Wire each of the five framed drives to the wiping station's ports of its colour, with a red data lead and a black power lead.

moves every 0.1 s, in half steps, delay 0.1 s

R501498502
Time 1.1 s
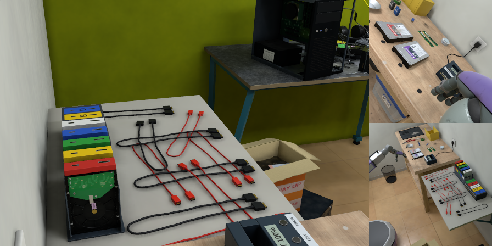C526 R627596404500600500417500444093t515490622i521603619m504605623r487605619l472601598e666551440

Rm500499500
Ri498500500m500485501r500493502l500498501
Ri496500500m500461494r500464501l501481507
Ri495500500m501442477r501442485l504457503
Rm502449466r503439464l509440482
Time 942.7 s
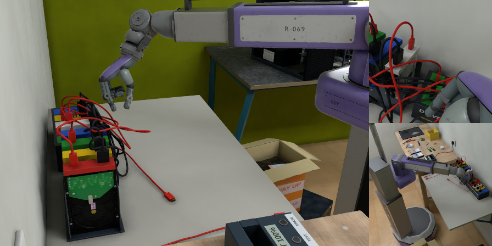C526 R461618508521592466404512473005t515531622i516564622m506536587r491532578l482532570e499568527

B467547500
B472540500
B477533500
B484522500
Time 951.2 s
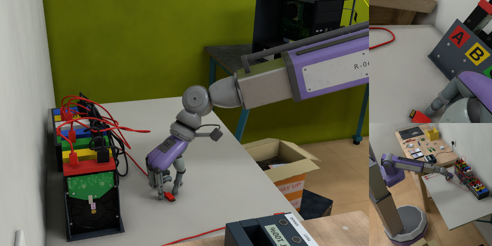C526 R494654460507600496418503443009t515528622i515567623m506536587r491532578l482532570e535595479

Rt500504500i501496499
Rt500506500i501494499
Ri501496499
Rt500506500i500501501
Rt500506500
Rt500506499
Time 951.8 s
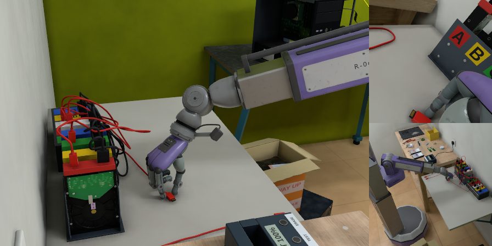C526 R494653460507600496418504443005t515530623i516563622m506536587r491532578l482532570e535595479

Rt500507499i500498500
Rt500507499i500496499
Ri500495499
Rt500506500i500498500
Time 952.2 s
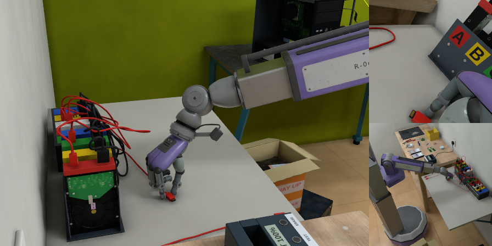C526 R494653460507600497418504443002t515533623i516563622m506536587r491532578l482532570e535594479

Rt500504499i499503501
Rt501509496i500497499m500499497r500499497l501500498
Rt502515494i502491498m500498496r500499496l502499496
Rt502514494i502488497m500498496r500499496
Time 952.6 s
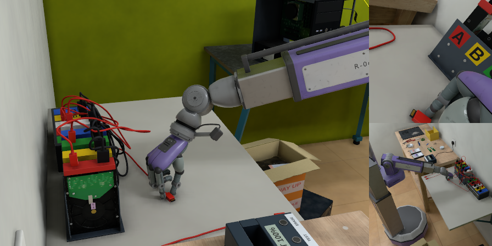C526 R494653460507600497418504443000t515535623i516564622m506536587r491532578l482532570e535594479

Rt501512495m500498496r500499496l502499496
Rm500498496r500499496l502499496
R500500500m500498496r500499496l501499496
R500492500m500499496r500499496l501499496
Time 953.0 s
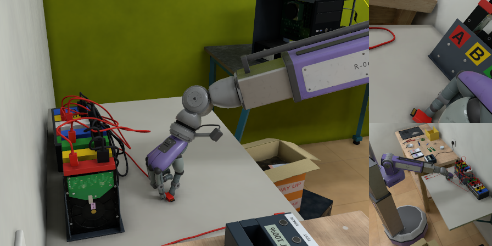C526 R494654460507600496418504443000t515538621i516563622m506534582r491530574l483531565e535595479

R502484499m500499496r500499496
R502474499m500499496r500499496l501500498
R502466499m500499496r500499496l500501498
R500458500m501499496r500499496
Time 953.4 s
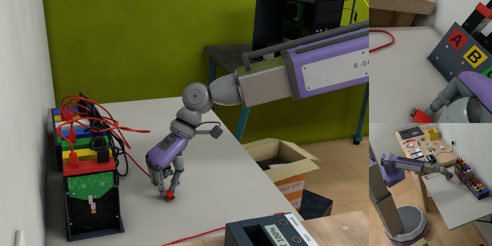C526 R494651460507600496418504443000t515538621i516563622m506532577r492529570l484529560e535592479

R501462502
R501476502m500500497r500500496l500501499
hold
hold
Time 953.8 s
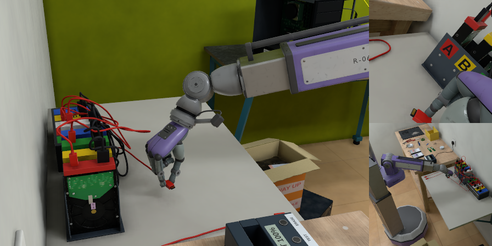C526 R494645460507600496418504443000t515538621i516563622m507532573r492528567l483530558e536587479

Rt501511496m500501498r500501497
hold
hold
R500500500
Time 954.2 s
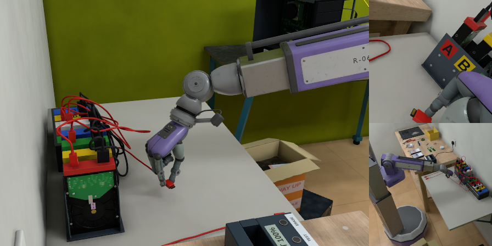C526 R494644460507600496418504443000t515538621i516563622m507533570r492529564l483531557e536587479

hold
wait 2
R504484518500494500500
R510470540500486500500
R516468567498472501500
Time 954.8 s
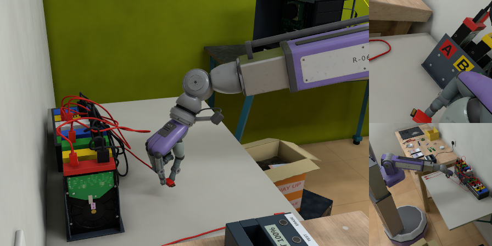C526 R495643462507600497419504441000t515538621i516563622m507533570r492529564l483531556e535586480

R523482586498460501500
R525494601497452499500
R527500604499450498500
R526506607499448498500
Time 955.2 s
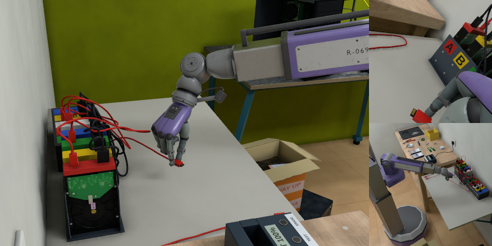C526 R499640479508600497438502422000t515538621i516563622m507533570r492529564l483531556e534583496

R526510607500450500500
R527514604499450498500
R526518603499452498500t502510496i502488497
R525524601499452498500
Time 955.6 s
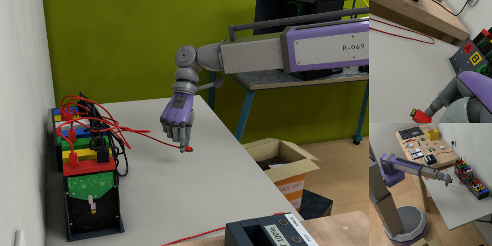C526 R505642500508600499468501405000t515538621i516563622m507533570r492529564l483531557e530585516

R524526597500454500500
R522528585500462500500
R518530567499472498500
R512534545501484497500
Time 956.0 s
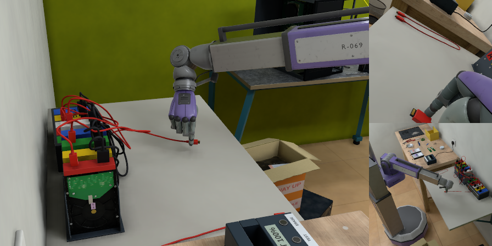C526 R509647517508600500495500400000t516537621i516563622m507533570r492529564l483531557e525590533

R508532527502492499500
R503520512
R502508504
hold
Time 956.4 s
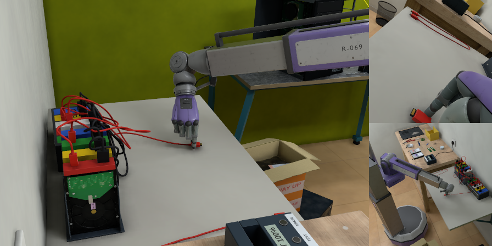C526 R511652522508600500500500400000t516537621i516563622m507533570r492529564l483531557e524596538

hold
hold
R501500497t501505499i501494499r500500499
R501504497501500497500t499500500i500499500r500500501l499500500
Rt500499500i500501500r499500500l499500500
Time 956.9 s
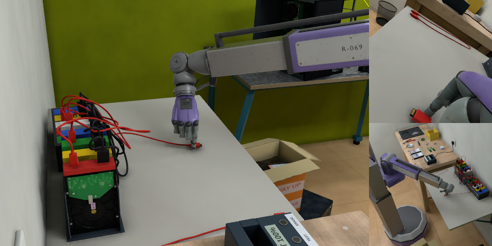C526 R511653523508600501500501400000t516537621i516563622m507533570r492529564l483531557e524596538

Rr500500499l501500500
Rt500499500i500501500r500500499l501500500
Ri500501500
Rt500497500i500504500
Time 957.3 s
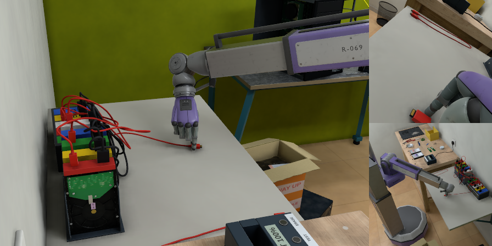C526 R511653522509600501500501400000t515535622i516564623m507533570r492529564l483531556e523596538

R500496500i500503500
R493482499t500496500i500503500m500500503r500500503l500500503
R487468500t500494500i499503500m500501510r500501507l500500504
R481460498t500494500m500501507r500501505l500500507
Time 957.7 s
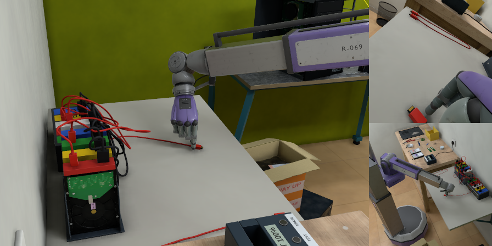C526 R510651522509600501500501400004t515532622i516568623m507533572r492529566l482531558e523595538

R482462500m499502510r499502509l500501509
R488474499i499500500m499502507r499502507l500501509
Rm499502507r499501506
Rm500501503l500501504
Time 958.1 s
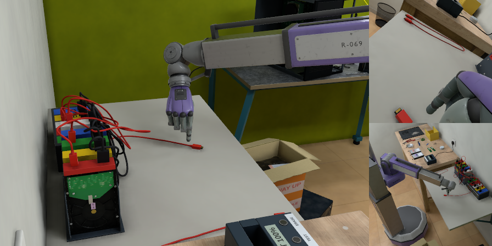C526 R507645522509600501500501400011t515527622i515570623m506534582r491531575l482531566e520590538

Rm500501503r500500501
hold
B503503500
Rl500500501 B511512500
B520524500
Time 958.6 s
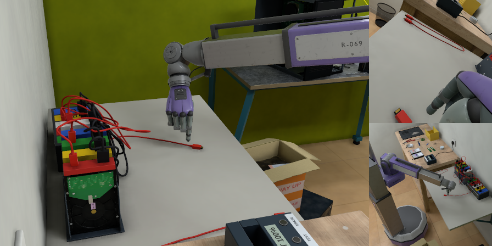C526 R507645522509600501500501400011t515527622i515569623m506536587r491531578l482532570e520590538

B525530500
B522527500
R500500500 B513516500
hold
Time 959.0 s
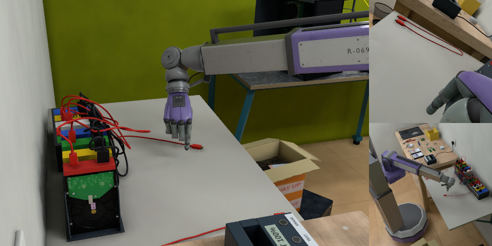C526 R506645509509600501500501400011t515527622i515569623m506536587r491531578l482532570e519589524

hold
hold
hold
hold
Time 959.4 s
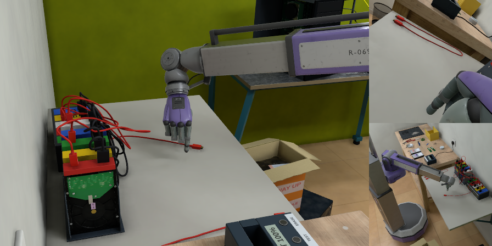C526 R505645507509600501500501400011t515527622i515569623m506536587r491531578l482532570e519590522

hold
hold
R501490497520512500500t500501500i500498500
R502482495539524499500t500504501i501495500
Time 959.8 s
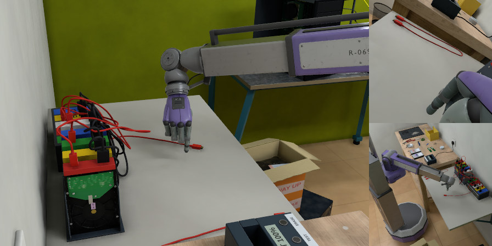C526 R505645506509600501500501400011t515527622i515569623m506536587r491531578l482532570e519590522

R502478495547536500500t500501500i500498500
R502480499542542500500t501513497i502487498m500500498r500500498l501500499
R499482503530550499500t500501500i500499500m500501500r500500499l500500501
R501486506521556497500t500508498i501491498m500500499r500500499l501500500
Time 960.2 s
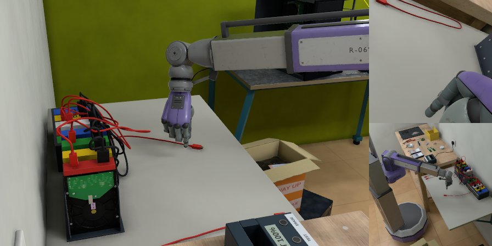C526 R506642507513596525479527406005t515531621i516564622m506536587r491531578l482532570e523582511

R500488509512560497500t499496501i499504500m500500501r500500501l500501501
R499490512507560492500i499504501r500500501
R499492512508558483500r500500499
R497494512510554473500r500500499l500500501
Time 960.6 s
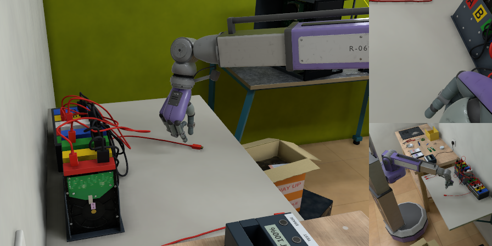C526 R506639509530592526443539427003t515532621i516564622m506536587r491531579l482533570e527578508

R497494512511552466500
R497496512513548463500
R498498514519548465500
R499498516522548467500
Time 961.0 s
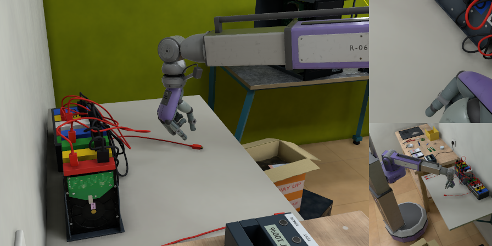C526 R506638511558580517433558453005t515531622i515565623m506536587r491532578l482532570e519578509

R501498515528548469500
R500500513532546469500
R500502513536544472500
R501502515537544476500
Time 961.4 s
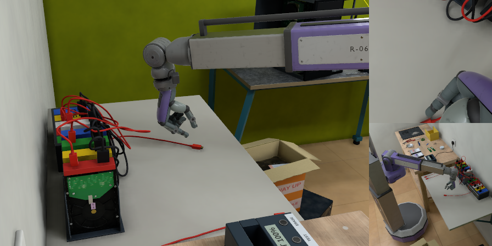C526 R507638514575565510437576483005t515531622i515565623m506536587r491532578l482532571e509580508

R502502514541544479500
R502500514542546482500
R502500514542546485500
R503502516541546489500
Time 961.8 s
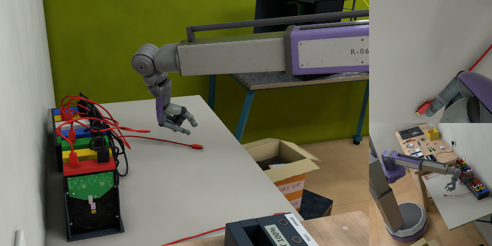C526 R508638517586550498452583528005t515531622i515565623m506536587r491532578l482532571e502583506

R503504516542546491500
R505504515541546494500
R504504514542546496500
R504504514543544497500
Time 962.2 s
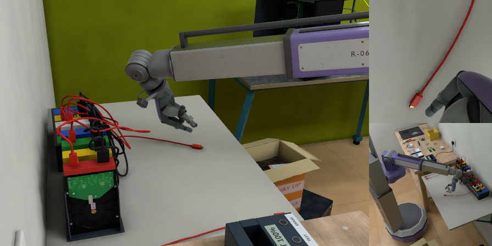C526 R508638520586548484472573562005t515531622i515565623m506536587r491532578l482532571e498587505

R506504513546544498500
R505504511545542501500
R505506511546542503500
R504506509546542505500
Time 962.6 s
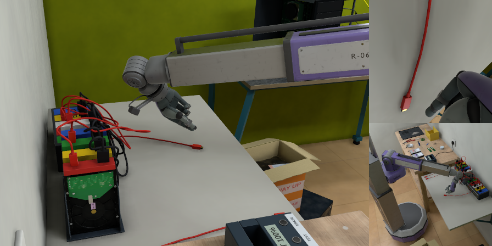C526 R509640522581553475492553584005t515531622i515565623m506536587r491532578l482532571e496590505

R505508506549540506500
R504510505547538507500
R504514503545538507500
R504516503544536508500
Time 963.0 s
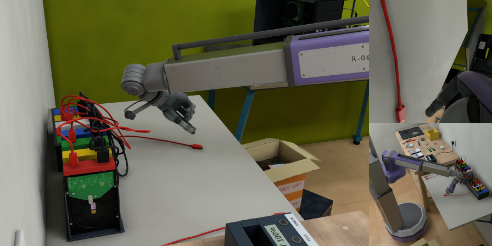C526 R509642523570565473519520596005t515531622i515565623m506536587r491532578l482532571e495594503

R504512500529524506500
hold
hold
hold
